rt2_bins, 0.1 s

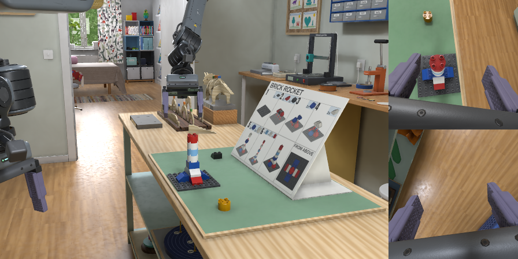R 532 -311 933, 7 10 -99, 22 -97 -8, 94. L 353 248 1014, 52 -46 -72, -66 -75 0, 90. Base. Camera 1183 -525 1235, -69 68 -23, 70 71 0

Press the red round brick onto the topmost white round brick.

0 128 128 128 128 128 128 0 116 128 130 129 129 128 11 128 128 128
